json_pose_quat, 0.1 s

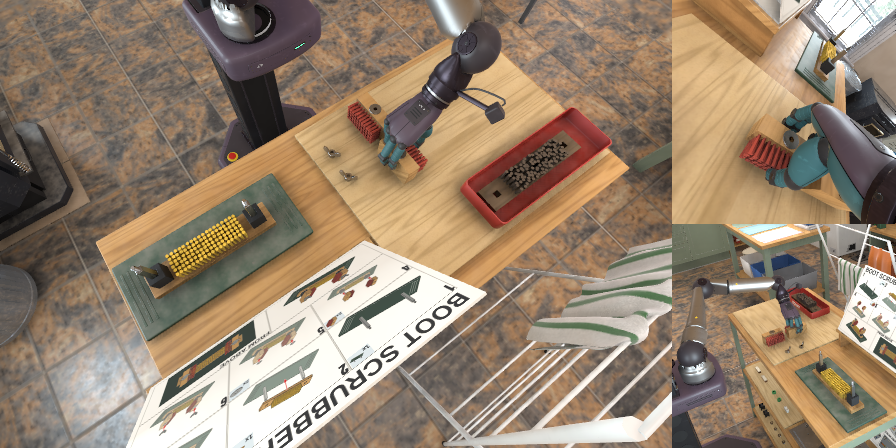R 569 92 44, 0 0 -100, 1 -100 0, 53, tips 15 10 125, 24 78 126, 6 78 125, -10 41 64, -22 40 58. Base. Camera 783 -242 660, -26 19 -95, 57 82 1
{"arm": {"position": [0.569, 0.092, 0.044], "rotation": [0.002, 1.000, 0.003, 0.000], "gripper": 0.053, "thumb": [0.015, 0.010, 0.125], "index": [0.024, 0.078, 0.126], "middle": [0.006, 0.078, 0.125], "ring": [-0.010, 0.041, 0.064], "little": [-0.022, 0.040, 0.058]}, "base": [0.000, 0.000, 0.000]}

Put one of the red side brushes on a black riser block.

{"arm": {"position": [0.569, 0.092, 0.046], "gripper": 0.037, "thumb": [0.017, 0.041, 0.119], "index": [0.022, 0.062, 0.123], "middle": [0.005, 0.063, 0.121], "ring": [-0.010, 0.041, 0.061], "little": [-0.020, 0.039, 0.056]}}
